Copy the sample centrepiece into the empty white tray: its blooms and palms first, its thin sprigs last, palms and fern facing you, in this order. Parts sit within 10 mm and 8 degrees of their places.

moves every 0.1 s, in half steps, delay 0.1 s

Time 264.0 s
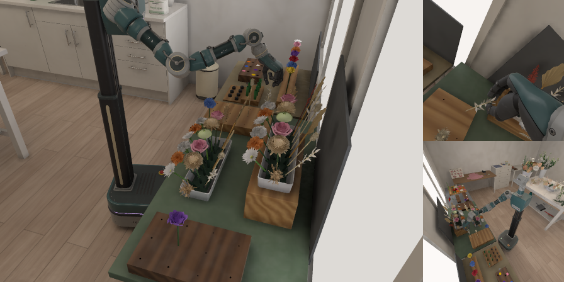C536 R571653576498600503596503472013t515531624i524559626m506559625r490540566l479539560e470629566

Rt500504500i500494500m500495500
Rt500504500i500494500m500495500
Rt500504500m500496500
Rt500504500
Rt499504500
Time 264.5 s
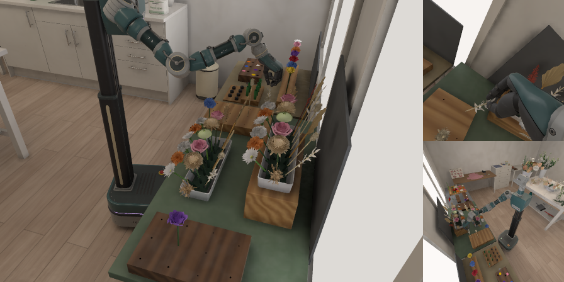C536 R571653576498600503596503472000t516537624i524551626m506552626r490540566l479539560e470629566

Rt500502499i499497499m500498499
Rt500505498i498495498m500496498r500500498l500500499
Rt501509497i498493498m499494497r500500497l501500497
Rt501511496
Rt501511496r500500497l501501497
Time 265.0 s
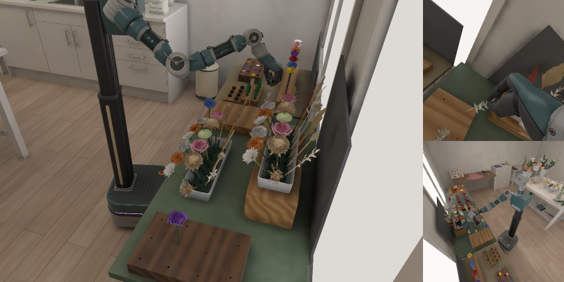C536 R571653576498600503596503472000t515538624i523548625m506551625r490540565l479539559e470629566

Rm500495497r500500497l501500497
Rt501512496r500500497l500500498
Rr500500497l500500498
hold
Rr500500498l501500501
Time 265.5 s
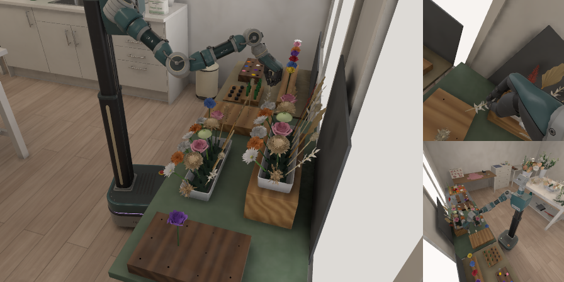C536 R571653576498600503596503472000t515538624i523547625m506550625r490540560l479539554e470629566

Rt501511496i499497499
hold
Rl501499501
hold
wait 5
R493498510499500499500
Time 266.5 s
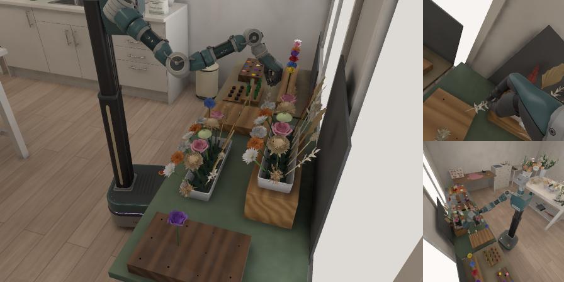C536 R571653576498600503596503472000t515539624i524548625m506550625r491540559l480538555e470629566

R491496514496500496500
R491488511
R494474506
R496448501
R496424501
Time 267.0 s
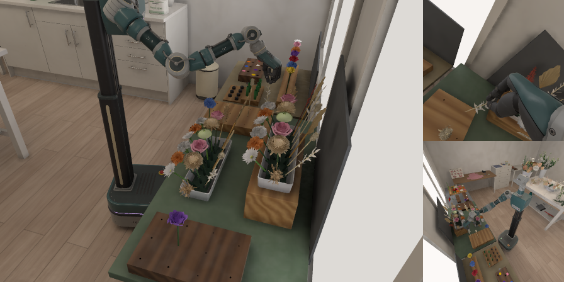C536 R570649578500600501596500472000t515539624i524548625m506550625r491540559l480538555e469630566

R492408500496500493500e513466485
R483406500493500484500
R469414494489500474500
R458426488487498467500
R444442480486500466500
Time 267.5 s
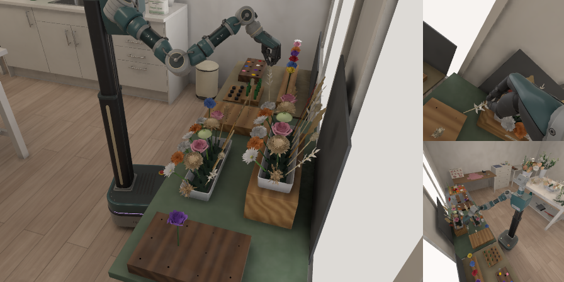C536 R567628576513599496595486472000t515539624i524548625m506550625r491540559l480538555e470625562

R431452473485500467500
R420466464485502476500
R414476453486502486500
R418484437490502499500
R430490423494502508500
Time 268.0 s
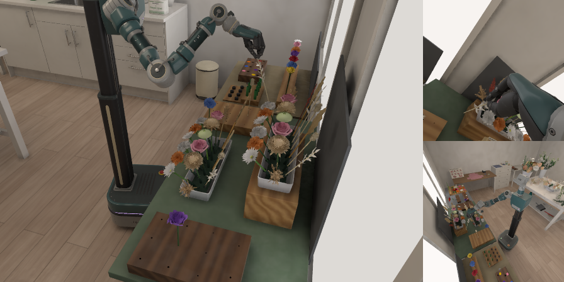C536 R550618566534593484589463474000t515539624i524548625m506550625r491540559l480538555e454631548

R451500411496502516500
R472506404498502518500
R491512408501504524500
R500514418503504531500
R506518432504502535500
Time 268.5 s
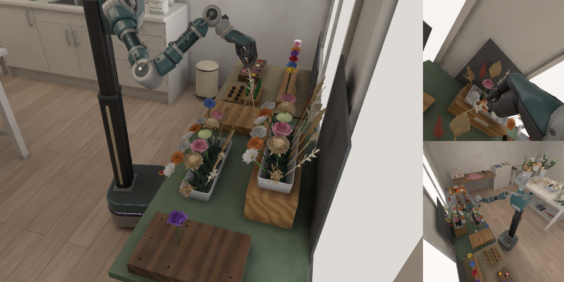C536 R540620542519597482593477473000t515539624i524548625m506550625r491540559l480538555e443626536

R507520442505500537500
R505524448507502535500
R505530451507502535500
R500538455507500535500
R497544460507500535500
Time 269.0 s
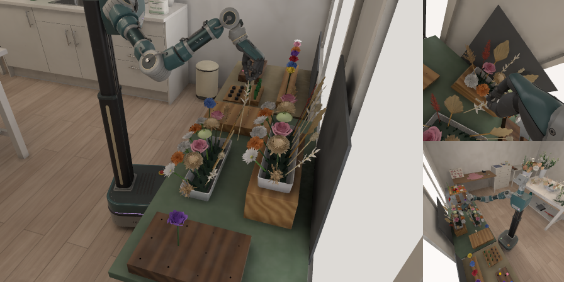C536 R541627528487598488595510472000t515539624i524548625m506550625r491540559l480538555e451618536

R492550469505500528500
R489552480506500520500
R487542490503500511500
R489526497
R494510500
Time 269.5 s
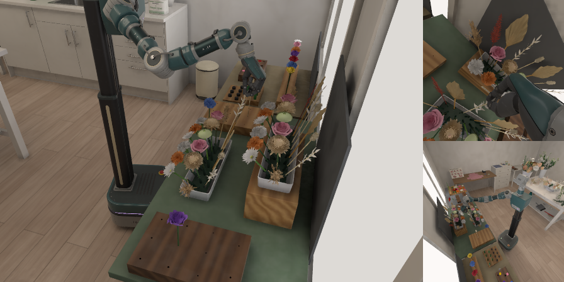C536 R538638522467594493592530473000t515539624i524548625m506550625r491540559l480538555e455615538

R496502501
hold
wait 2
R490508504500500497500
R486516506500500494500
R486514506501500496500
